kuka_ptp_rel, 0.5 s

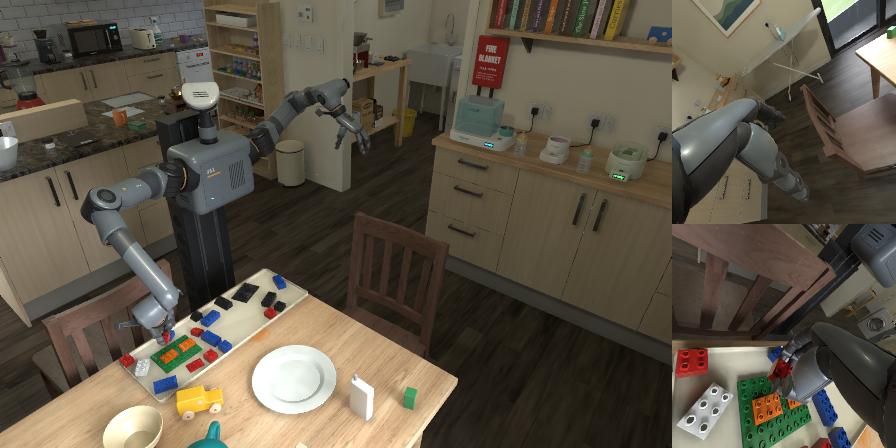R joints 73 92 -104 88 132 -85 -143, 377 -495 62, 0 0 -100, -75 66 0, 25, tips 16 27 123, 25 68 125, 6 68 125, -14 43 56. L joints 97 125 -70 115 -81 78 -151, 433 378 432, 1 0 -100, -97 -26 -1, 96, tips 17 13 122, 29 -106 123, 6 -107 125, -18 -107 121. Torso joints 608. Base. Camera 1450 -944 1106, -54 66 -52, 77 64 0

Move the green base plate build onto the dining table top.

R: PTP_REL {A1 1.29, A2 -7.27, A3 2.36, A4 5.07, A5 -16.09, A6 -6.31, A7 -15.26}
R: GRIP(10.5)
